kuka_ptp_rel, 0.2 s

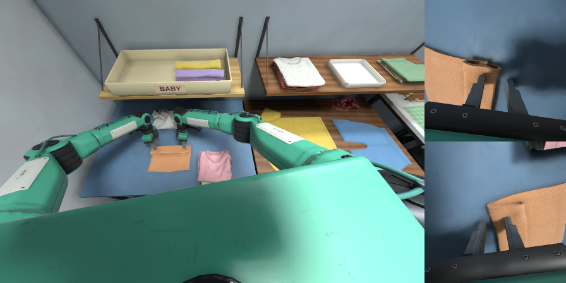R joints 56 -5 -89 41 81 -73 -36, 577 80 21, -27 13 -96, -95 14 28, 31. L joints 58 29 -91 58 85 -74 -69, 601 258 20, -28 -4 -96, 95 -16 -27, 34. Torso joints 793. Base. Camera 123 -10 807, 49 -9 -87, -18 -98 0

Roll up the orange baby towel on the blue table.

R: PTP_REL {A1 -0.02, A2 0.10, A3 -0.13, A4 0.34, A5 -0.12, A6 -0.15, A7 0.37}
R: GRIP(28.0)
L: PTP_REL {A1 0.00, A2 -0.28, A3 0.03, A4 -0.58, A5 0.28, A6 -0.48, A7 -0.34}
L: GRIP(31.0)
